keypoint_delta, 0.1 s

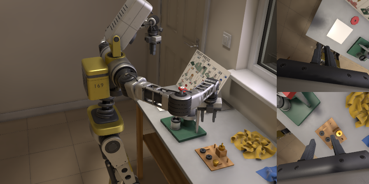R 342 873 1299, 6 99 13, 99 -4 -12, 44. L 88 752 1892, 0 100 0, 61 0 -79, 12. Base. Camera 1074, 0 48 88, 100 1 0

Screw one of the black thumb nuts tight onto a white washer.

R508535470495502481496502500 L500500500 B500500500
